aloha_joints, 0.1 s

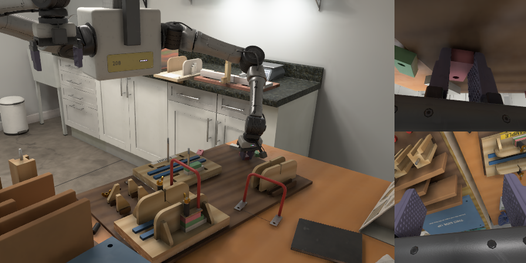R joints 134 64 -119 103 -70 97 -145, 465 -399 519, 0 0 -100, 0 100 0, 94. L joints 73 50 -121 86 87 -64 -161, 416 383 34, -32 12 -94, -34 -94 0, 24. Torso joints 573. Base. Camera 1436 -668 698, -74 56 -36, 60 80 3
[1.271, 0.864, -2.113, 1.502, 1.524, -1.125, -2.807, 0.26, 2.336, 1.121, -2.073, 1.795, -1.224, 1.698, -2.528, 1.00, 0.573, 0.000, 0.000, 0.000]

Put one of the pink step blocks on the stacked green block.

[1.305, 0.885, -2.084, 1.570, 1.554, -1.160, -2.663, 0.00, 2.336, 1.121, -2.073, 1.794, -1.224, 1.699, -2.528, 1.00, 0.573, 0.000, 0.000, 0.000]
